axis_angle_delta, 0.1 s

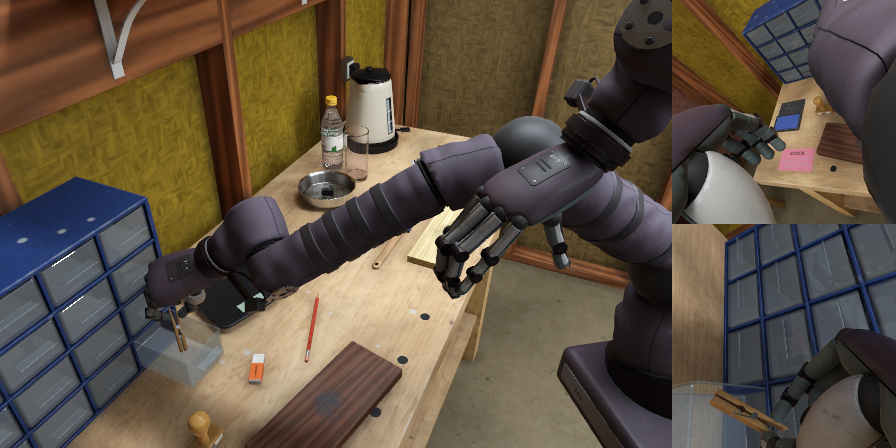R 830 -323 1000, 23 -44 -87, 95 28 12, 0, tips 14 29 140, 15 53 141, 7 36 71, -9 34 62, -23 33 56. L 408 -76 1230, 0 0 -100, -100 0 0, 114, tips 15 24 137, 21 -109 141, 4 -109 141, -13 -110 136, -28 -111 118. Camera 660 345 1598, -12 -82 -56, -99 16 -2

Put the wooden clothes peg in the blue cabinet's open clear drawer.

right position: -0.4 -0.8 -0.3; rotation: 0.97 0.11 0.23 2.1; thumb: 0.1 0.6 -0.1; index: 0.1 -0.6 -0.2; middle: 0.0 0.0 0.0; ring: 0.0 0.0 0.1; little: 0.0 0.0 0.1
left position: 0.0 0.0 0.0; rotation: -0.59 -0.81 0.07 0.1
